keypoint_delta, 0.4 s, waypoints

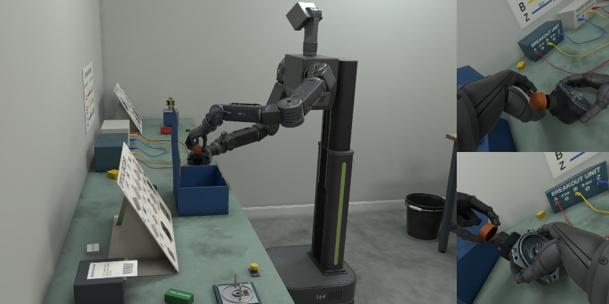R -114 588 1999, -12 33 -94, -99 -4 11, 81, tips 13 -6 104, 18 91 102, 3 86 106, -10 89 101, -24 93 82. L -121 513 1930, 0 97 25, 100 1 -6, 36, tips 13 -15 105, 19 -66 105, 5 -62 105, -9 -35 49, -18 -35 45. Base. Camera 655, 1 26 96, 100 -2 0

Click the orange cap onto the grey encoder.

R500500500486500502514501499t495525501i500488504m500483500r501492502l502498501 L499501504487500499516501498t500495499i500500500m500506498r500500500l500500500
